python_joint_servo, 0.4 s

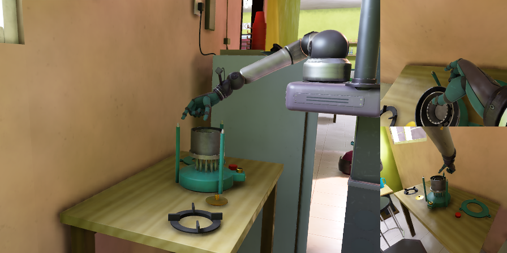R joints 71 84 64 104 -51 15 15, 545 -11 265, -4 69 -72, 100 0 -6, 60, tips 15 -4 124, 15 98 126, 6 43 74, -10 40 66, -21 39 60. Torso joints 890. Base. Camera -120 1161 470, 50 -85 -18, -86 -51 2
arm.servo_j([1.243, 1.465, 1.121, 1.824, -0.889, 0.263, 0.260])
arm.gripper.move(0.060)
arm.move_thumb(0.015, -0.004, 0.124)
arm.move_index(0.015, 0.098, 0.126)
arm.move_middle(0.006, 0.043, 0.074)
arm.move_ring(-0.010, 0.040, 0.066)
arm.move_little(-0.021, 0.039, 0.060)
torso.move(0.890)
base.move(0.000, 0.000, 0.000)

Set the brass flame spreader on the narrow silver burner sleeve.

arm.servo_j([1.219, 1.188, 1.112, 1.960, -0.806, 0.148, 0.446])
arm.gripper.move(0.030)
arm.move_thumb(0.015, 0.018, 0.124)
arm.move_index(0.015, 0.080, 0.126)
